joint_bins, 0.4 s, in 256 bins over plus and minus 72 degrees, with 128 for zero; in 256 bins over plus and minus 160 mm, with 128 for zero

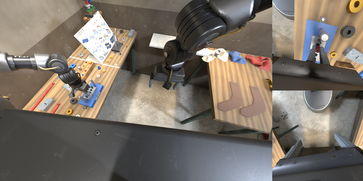R joints 121 11 -113 131 -58 13 -153, 376 -96 298, 0 0 -100, 0 100 0, 110. L joints 86 62 -119 116 -61 -15 131, 389 411 82, 0 0 -100, 16 99 0, 15. Torso joints 872. Base. Camera 116 7 700, 48 6 -88, 12 -99 0

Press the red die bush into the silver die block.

128 128 128 128 128 128 128 255 126 127 128 126 129 127 128 0 128 128 128 128
